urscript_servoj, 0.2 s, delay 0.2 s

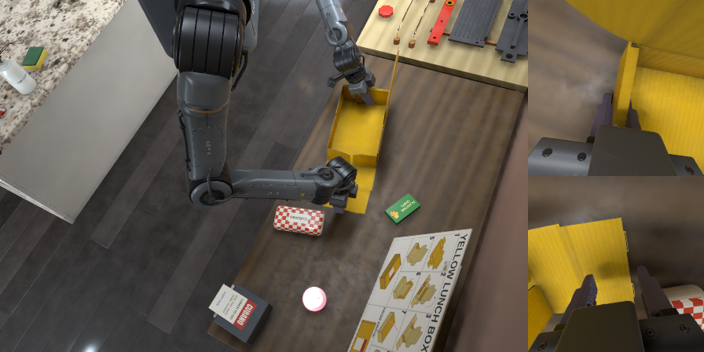R joints -20 16 -11 90 -30 -60 59, 252 -228 836, 2 7 -100, -25 -96 -7, 59. L joints 27 33 -92 78 -4 -40 80, 370 150 823, 39 -9 -92, -25 -97 -1, 13. Torso joints 695. Base. Camera 230 -734 2015, -17 45 -88, 98 3 -17
servoj([-0.3554, 0.2863, -0.1988, 1.5624, -0.5247, -1.0554, 1.0230]) # right
rq_move(96) # right
servoj([0.4698, 0.5677, -1.5975, 1.3561, -0.0660, -0.6957, 1.4031]) # left
rq_move(219) # left
set_torso([0.695])
set_base([0.000, 0.000, 0.0000])

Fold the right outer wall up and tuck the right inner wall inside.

servoj([-0.3059, 0.2818, -0.2619, 1.4651, -0.4507, -1.0080, 0.9929]) # right
servoj([0.4653, 0.5529, -1.6107, 1.3335, -0.0368, -0.6955, 1.3937]) # left
rq_move(229) # left
set_base([0.000, 0.000, 0.0001])
